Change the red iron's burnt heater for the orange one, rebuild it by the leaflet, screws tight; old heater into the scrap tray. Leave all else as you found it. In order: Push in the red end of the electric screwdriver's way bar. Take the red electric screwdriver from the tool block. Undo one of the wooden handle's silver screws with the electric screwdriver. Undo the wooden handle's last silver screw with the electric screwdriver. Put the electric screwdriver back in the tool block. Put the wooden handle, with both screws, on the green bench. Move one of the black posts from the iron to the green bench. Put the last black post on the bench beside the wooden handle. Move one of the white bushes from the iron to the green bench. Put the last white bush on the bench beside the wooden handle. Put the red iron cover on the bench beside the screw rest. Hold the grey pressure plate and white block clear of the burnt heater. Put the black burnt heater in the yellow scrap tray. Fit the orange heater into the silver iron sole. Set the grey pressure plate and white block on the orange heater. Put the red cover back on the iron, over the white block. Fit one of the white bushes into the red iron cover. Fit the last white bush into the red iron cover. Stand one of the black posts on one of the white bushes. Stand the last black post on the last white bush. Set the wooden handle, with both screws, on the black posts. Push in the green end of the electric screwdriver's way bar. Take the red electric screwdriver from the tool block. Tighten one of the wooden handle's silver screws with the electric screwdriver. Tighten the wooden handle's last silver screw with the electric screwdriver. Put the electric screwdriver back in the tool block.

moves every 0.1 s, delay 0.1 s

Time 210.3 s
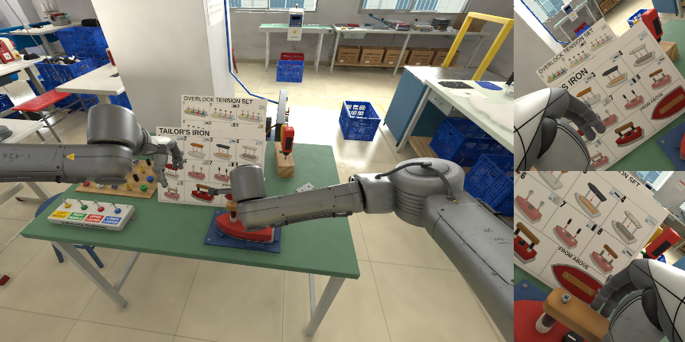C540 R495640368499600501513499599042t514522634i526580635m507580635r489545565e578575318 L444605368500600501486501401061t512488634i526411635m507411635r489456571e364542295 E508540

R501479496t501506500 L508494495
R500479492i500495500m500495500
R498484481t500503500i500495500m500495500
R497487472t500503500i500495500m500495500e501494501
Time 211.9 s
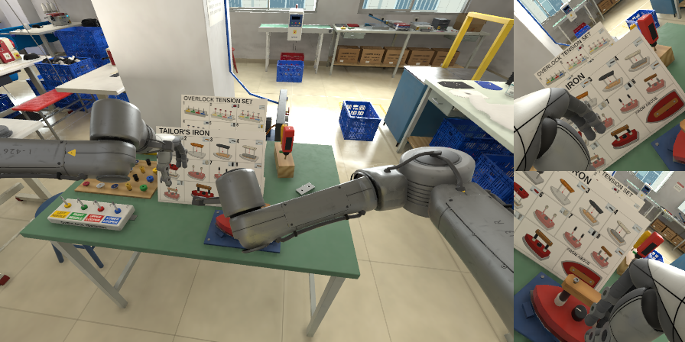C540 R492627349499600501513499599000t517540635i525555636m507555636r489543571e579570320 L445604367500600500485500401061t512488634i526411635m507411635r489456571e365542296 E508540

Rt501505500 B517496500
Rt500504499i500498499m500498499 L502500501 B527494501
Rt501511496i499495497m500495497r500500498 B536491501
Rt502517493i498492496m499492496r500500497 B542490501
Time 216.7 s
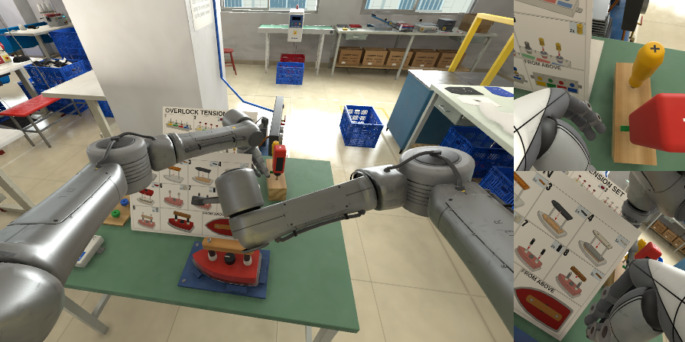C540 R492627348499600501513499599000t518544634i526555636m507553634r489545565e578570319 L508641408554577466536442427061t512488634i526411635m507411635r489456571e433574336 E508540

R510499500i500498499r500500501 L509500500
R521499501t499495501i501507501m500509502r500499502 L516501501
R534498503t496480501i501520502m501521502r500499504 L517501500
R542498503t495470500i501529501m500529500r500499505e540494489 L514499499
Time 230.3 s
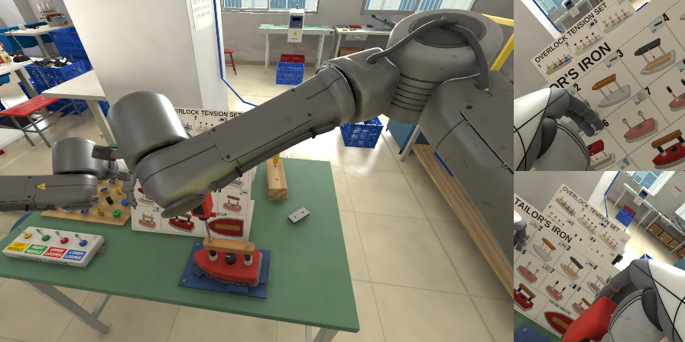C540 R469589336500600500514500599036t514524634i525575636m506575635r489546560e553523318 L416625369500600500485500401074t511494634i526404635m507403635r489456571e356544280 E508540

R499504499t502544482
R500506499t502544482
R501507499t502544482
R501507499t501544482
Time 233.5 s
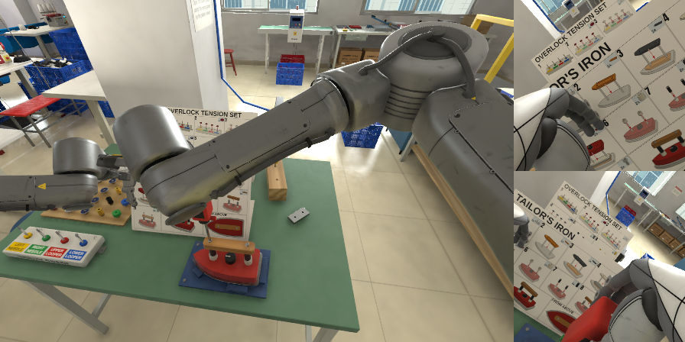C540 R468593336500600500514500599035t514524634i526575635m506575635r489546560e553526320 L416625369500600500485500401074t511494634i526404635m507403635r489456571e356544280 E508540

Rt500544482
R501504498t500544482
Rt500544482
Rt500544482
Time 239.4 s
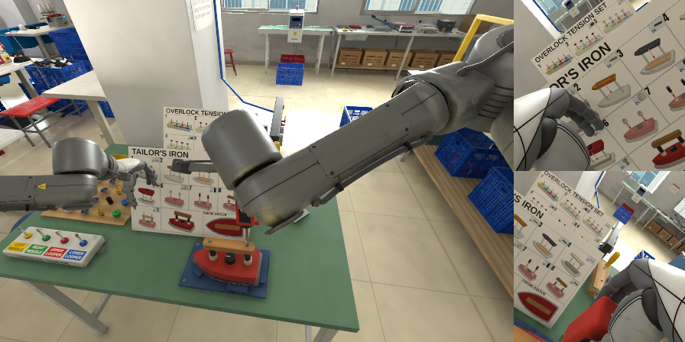C540 R495592332498600500514500599035t514524634i526575635m507575635r489546560e580526318 L416625369500600500485500401074t511494634i526404635m507403635r489456571e356544280 E508540

Rt500544482
Rt500544482
Rt500544482
Rt500544482
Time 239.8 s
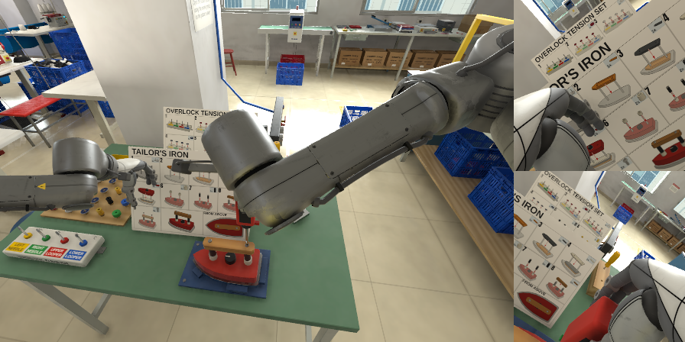C540 R495592332498600500514500599035t514524634i526575635m507575635r489546560e580526318 L416625369500600500485500401074t511494634i526404635m507403635r489456571e356544280 E508540

R501504499t500544482
Rt500544482
Rt500544482
R502503498t500544482
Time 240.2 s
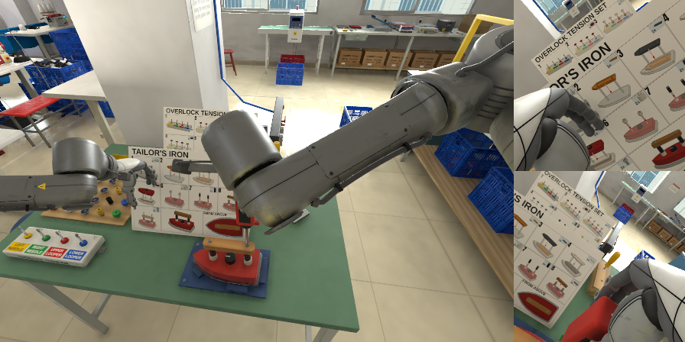C540 R495593333498600500514500599035t514524634i526575635m507575635r489546560e580526318 L416625369500600500485500401074t511494634i526404635m507403635r489456571e356544280 E508540

Rt500544482
Rt500544482
R501504499t500544482
Rt500544482
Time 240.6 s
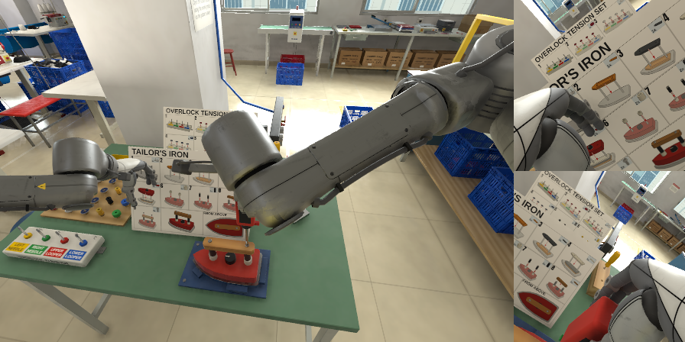C540 R495593332498600500514500599035t514524634i526575635m507575635r489546560e580526318 L416625369500600500485500401074t511494634i526404635m507403635r489456571e356544280 E508540

Rt500544482
Rt500544482
Rt500544482
Rt500544482
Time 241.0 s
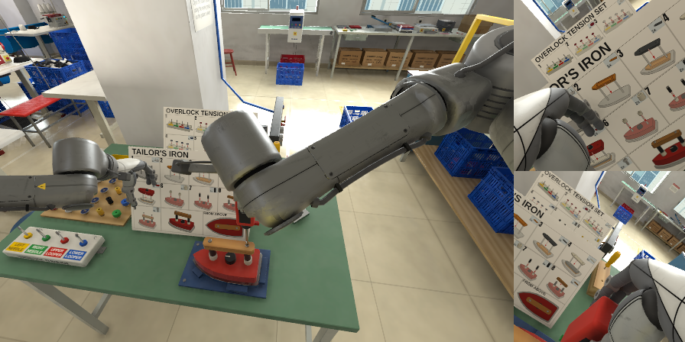C540 R495593332498600500514500599035t514524634i526575635m507575635r489546560e580526318 L416625369500600500485500401074t511494634i526404635m507403635r489456571e356544280 E508540

Rt500544482
Rt500544482
Rt500544482
R502504498t500544482
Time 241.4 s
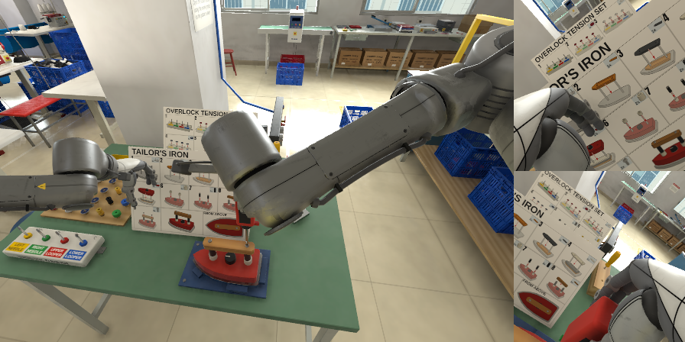C540 R495593332498600500514500599035t514524634i526575635m507575635r489546560e580526318 L416625369500600500485500401074t511494634i526404635m507403635r489456571e356544280 E508540

Rt500544482
Rt500544482
Rt500544482
R501503499t500544482
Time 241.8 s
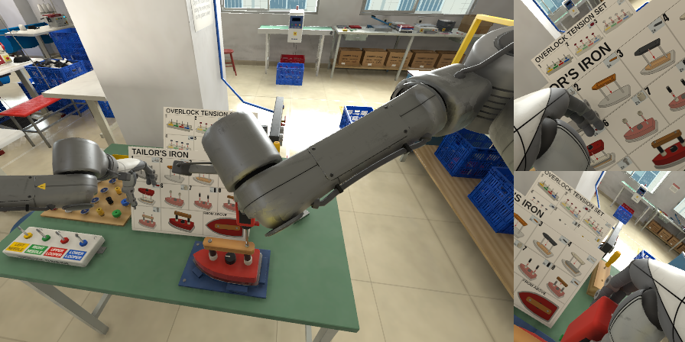C540 R495593332498600500514500599035t514524634i526575635m507575635r489546560e580526318 L416625369500600500485500401074t511494634i526404635m507403635r489456571e356544280 E508540

Rt500544482
Rt500544482
Rt500544482
Rt500544482
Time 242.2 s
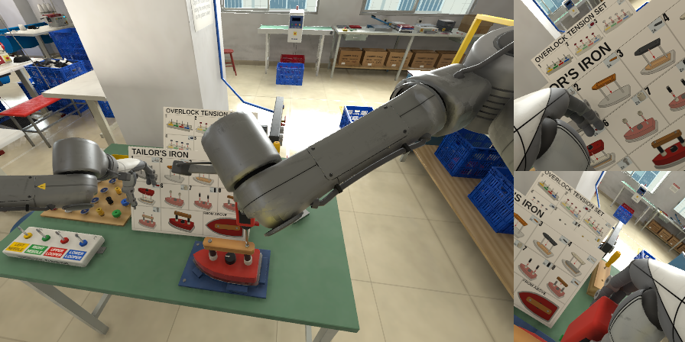C540 R495593332499600500514500599035t514524634i526575635m507575635r489546560e580526318 L416625369500600500485500401074t511494634i526404635m507403635r489456571e356544280 E508540

Rt500544482
Rt500544482
Rt500544482
Rt500544482
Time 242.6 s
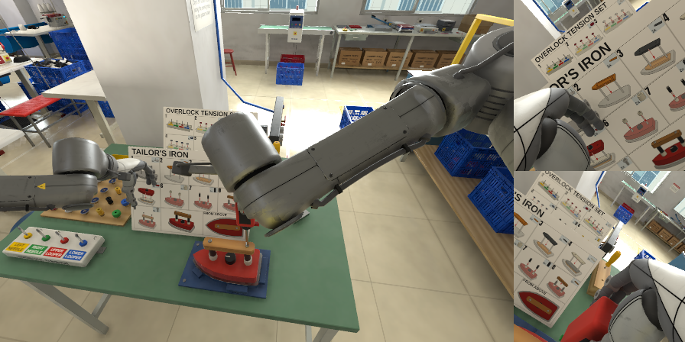C540 R495593332499600500514500599035t514524634i526575635m507575635r489546560e580526318 L416625369500600500485500401074t511494634i526404635m507403635r489456571e356544280 E508540

R502503499t500544482
R502503499t500544482
R502504499t501544482
Rt501544482i497479493
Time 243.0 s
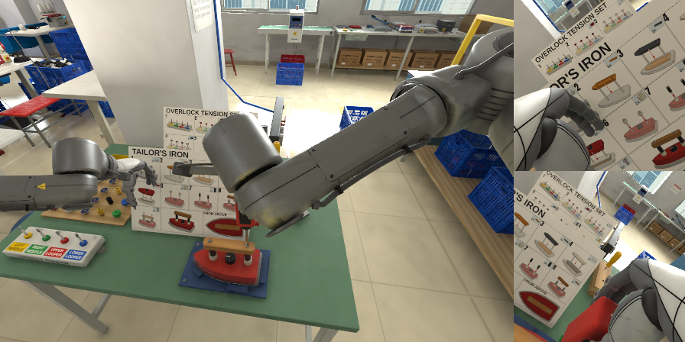C540 R495594332498600500513500599035t514523634i527574635m508576635r489546560e580527318 L416625369500600500485500401074t511494634i526404635m507403635r489456571e356544281 E508540

Rt501545482
Rt501545482i496480494
Rt501545482
Rt501545482
Rt501545482
R502502499499500500500t501545481
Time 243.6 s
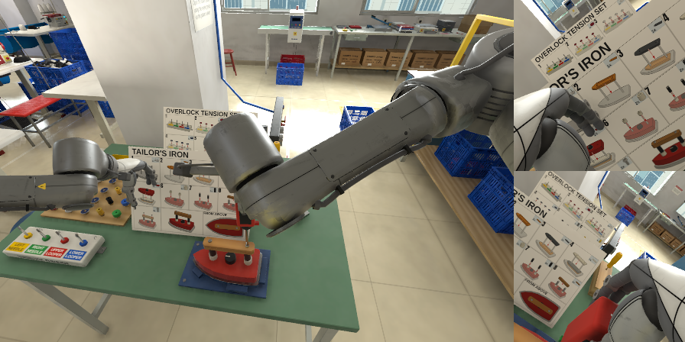C540 R495594332498600500512500599035t514523634i528574635m508576635r489546560e580527318 L416625369500600500485500401074t511494634i526404635m507403635r489456571e356544281 E508540

R502500499500497500500t501545481
R502499499500495500500t501545481
R502498499500495500500t502545482i496479493
R502493499t502544482
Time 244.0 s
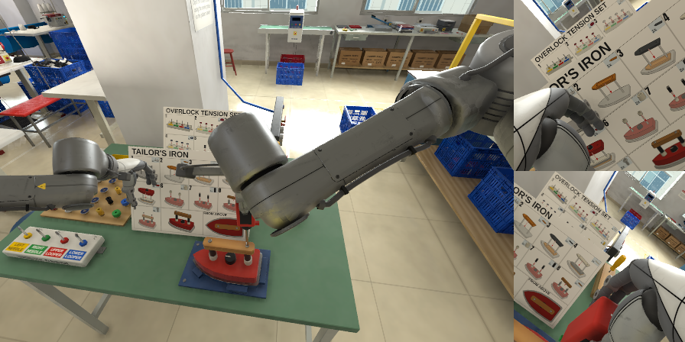C540 R495593332499600500506500600035t514524634i527575635m508575635r489546560e582527317 L416625369500600500485500401074t511494634i526404635m507403635r489456571e356544280 E508540

R501487498500500500500t502544482
R502483502t502544482
R505487507t502544482i497478493
R509496517500500500500t502544482
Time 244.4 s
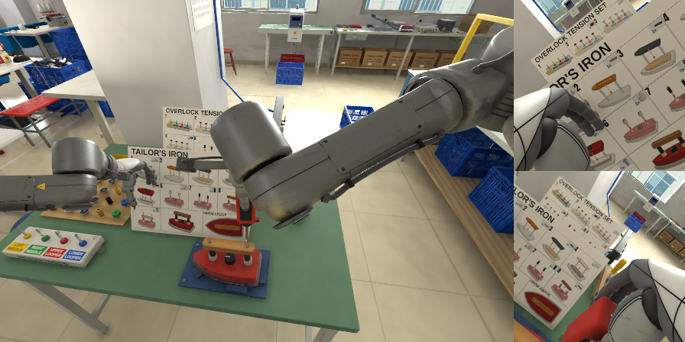C540 R496590333499600500504500600036t514524634i527575635m507575635r489546560e583525316 L416625369500600500485500401074t511494634i526404635m507403635r489456571e356544280 E508540

R514504527500499500500t502545482
R518509536t502545482e518512498
R520511542500499500500t502545482e518514498
R521510544501499500500t502544482e516515498
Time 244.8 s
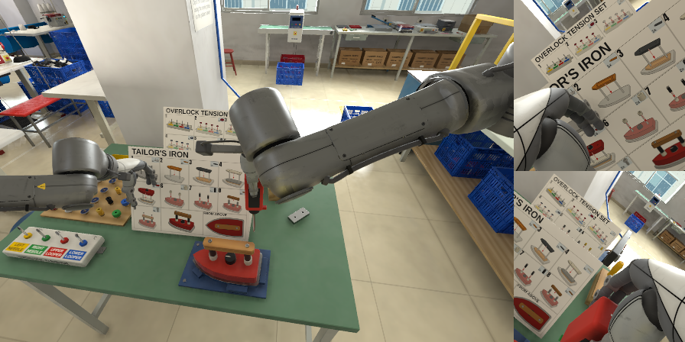C540 R502592346499600499503501600036t514524634i527575635m507575635r489546560e591529315 L416625369500600500485500401074t511494634i526404635m507403635r489456571e356544280 E508540

R521511545501499500500t502544482e515514498
R520510546501499501500t502545482e510513499
R519509547501499501500t502545482e507513500
R517508548t502545482e501513502
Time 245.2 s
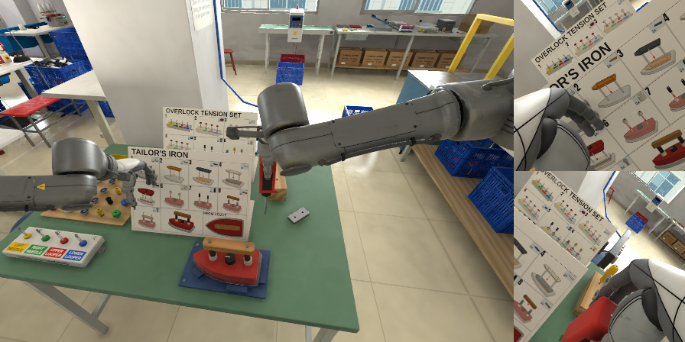C540 R509596364499600498501502600036t514524634i527575635m507575635r489546560e595533314 L416625368500600500485500401074t511494634i526404635m507403635r489456571e356544280 E508540

R515508548502499500500t502545482e496514504
R513507548502498500500t502545482e490512506
R512506549t502545482e486512507
R512506550501499500500t502545482e482514508
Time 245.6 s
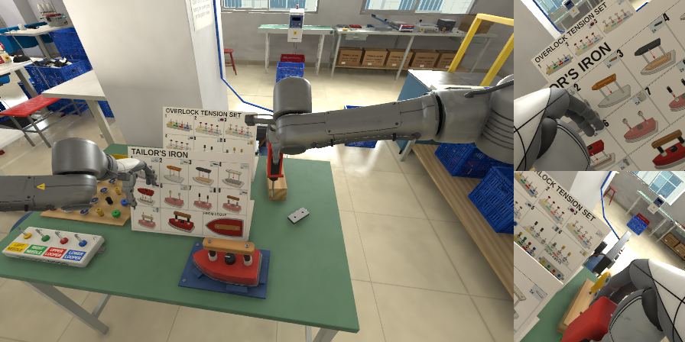C540 R516601388500600499499501600036t514524634i527575635m507575635r489546560e592539316 L416625368500600500485500401074t511494634i526404635m507403635r489456571e356544280 E508540

R511507549501499500500t502545482e477514509
R510505545502499501500t502545482e476514509
R510504541t503545482e475513508
R508502531502499500500t503545482
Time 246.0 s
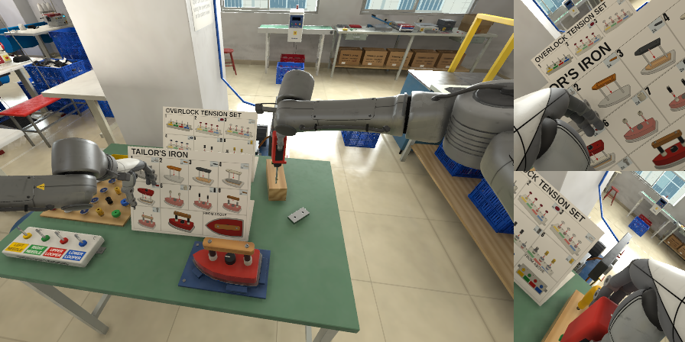C540 R521605409499600498497502600035t514524634i527575635m507575635r489546560e583544319 L416625368500600500485500401074t511494634i526404635m507403635r489456571e356544279 E508540

R505501521t503545482
R503499510t503545482
R501498502t503545482
Rt503545482
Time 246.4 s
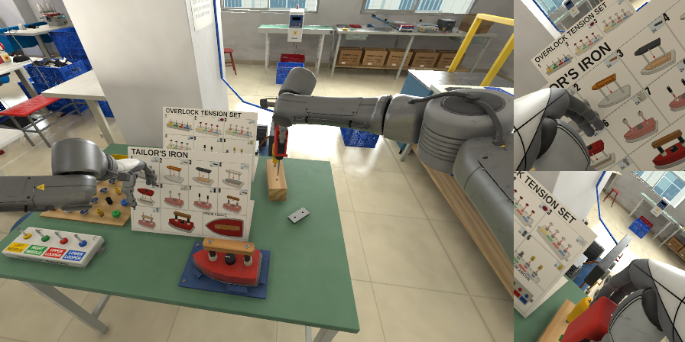C540 R523606417500600499497501600035t514524634i527575635m507575635r489546560e579546320 L416625368500600500485500401074t511494634i526404635m507403635r489456571e356544279 E508540

Rt503545482
Rt503545482
R500504498t503545482
R500511498500501500500t503545482
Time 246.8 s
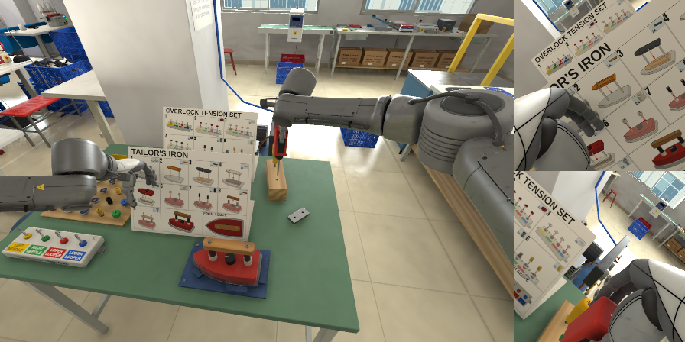C540 R523606418500600500497500600035t514524634i527575635m507575635r489546560e579547321 L416625368500600500485500401074t511494634i526404635m507403635r489456571e356544279 E508540

R500514498t503545482
R500512498t503545482
R501513498t503545482
R501517498t503545482
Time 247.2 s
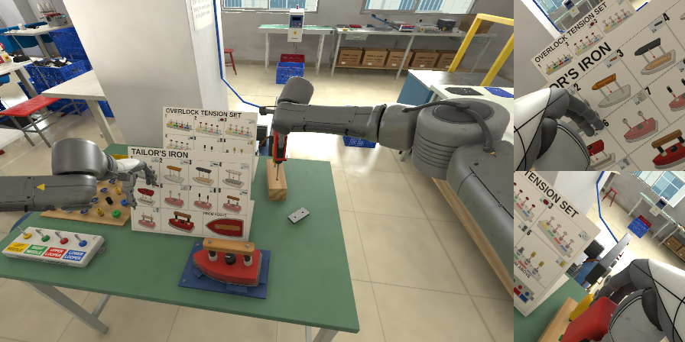C540 R522613418500600499498501600035t514524634i527575635m507575635r489546560e578551321 L416625368500600500485500401074t511494634i526404635m507403635r489456571e356544279 E508540

R501522498t503545482e492514502
R501525498t503545482e492515501
R501523497t503545482
R501517498t502539486i497481494m498481493
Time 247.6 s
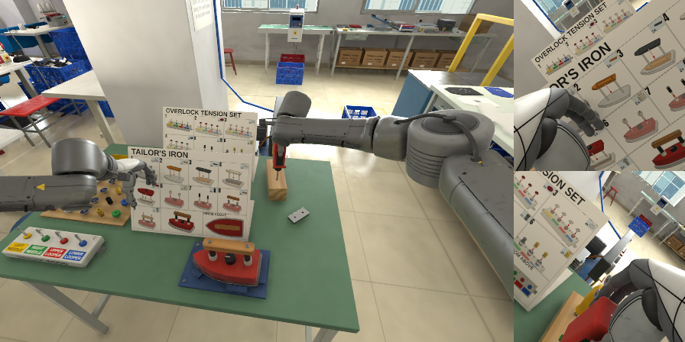C540 R522622418500600499498501600035t514524634i527575635m507575635r489546560e577555321 L416625368500600500485500401074t511494634i526404635m507403635r489456571e356544279 E508540

R501508498t500517496i499492498m499492497
Rt500499500i500501500m501500500
Rm501501500
Ri500501500
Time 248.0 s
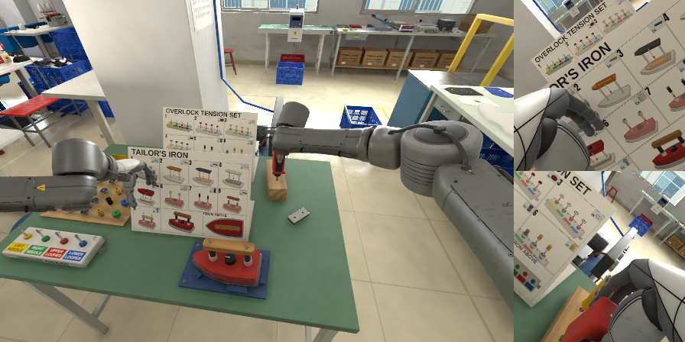C540 R522627417500600499498501600038t514522634i527576635m507576635r489546560e576559321 L416625368500600500485500401074t511494634i526404635m507403635r489456571e356544279 E508540

Rt500501500m500501500
Rt500499500i500502500m500502500
Rt499495500i500506500m499506500r500499502
Rt499494500i499508500m499508500r500499506
Rt499493500i499509500m499510500r500499507
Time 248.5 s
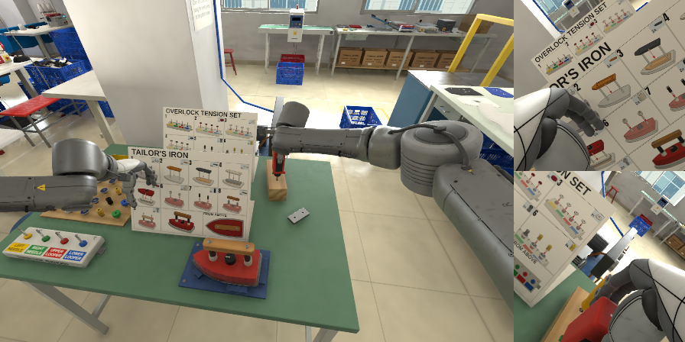C540 R522627418500600500498500600048t513518634i527581636m507582636r489546561e576559321 L416625368500600500485500401074t511494634i526404635m507403635r489456571e356544280 E508540

Rt499495500i499507500m500508500r500499506
Rm500504500r500499505
Rt500499500m500501500r500499504
Rm500499500
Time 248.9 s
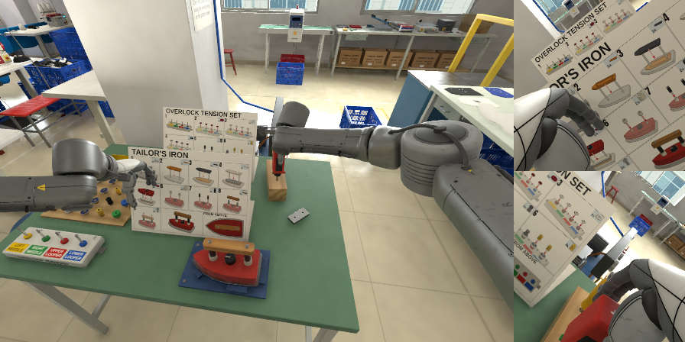C540 R522627418500600500498500600062t512512634i526589636m507591636r489544570e576559321 L416625368500600500485500401074t511494634i526404635m507403635r489456571e356544280 E508540

hold
hold
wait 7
R501494498
R501487498
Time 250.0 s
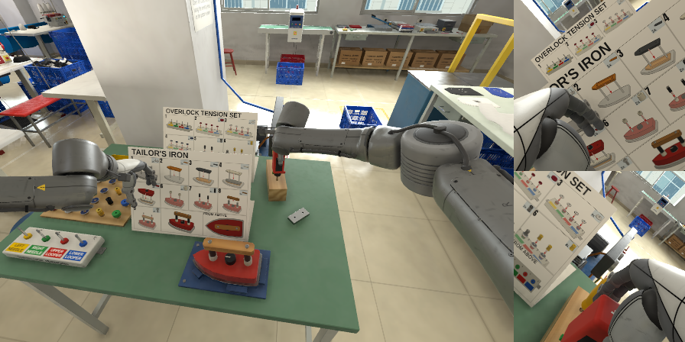C540 R522627418500600500498500600062t512512634i526589636m507590636r489544571e577558321 L416625368500600500485500401074t511494634i526404635m507403635r489456571e356544280 E508540

R502480498
R502475498
R501468497
R500462496t500499500i499501500m500501500e499477500
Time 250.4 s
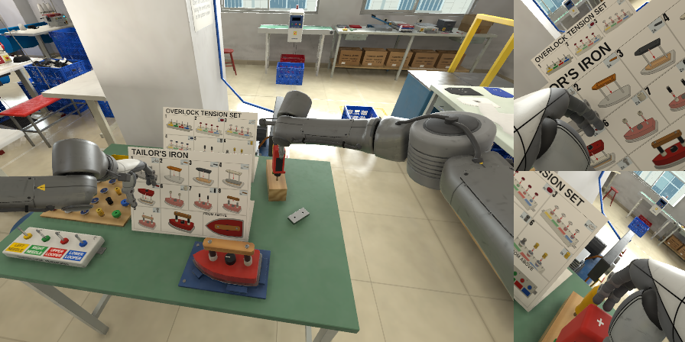C540 R522616417500600500498500600062t512512634i526590636m507590636r489544571e578553321 L416625368500600500485500401074t511494634i526404635m507403635r489456571e356544280 E508540

R500462489
R498464480i500501500
R498469476500499500500
R498473476
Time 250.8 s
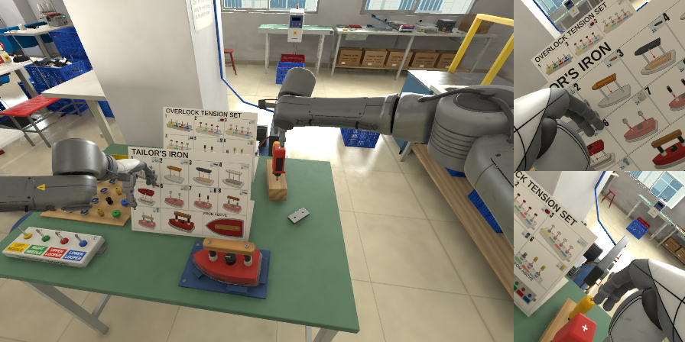C540 R522603412500600500497500600063t512511634i526590636m507590636r489544571e582544320 L416625368500600500485500401074t511494634i526404635m507403635r489456571e356544280 E508540

R498479480
R499485485499499500500
R500492491
R500497496
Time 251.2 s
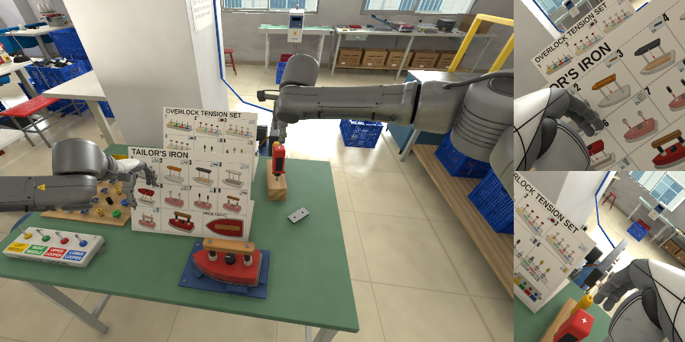C540 R520595405500600500496500600063t512511634i526591636m507591636r489544571e588538318 L416625368500600500485500401074t511494634i526404635m507403635r489456571e356544280 E508540

R501499498500500500500
hold
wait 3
R501499499
hold
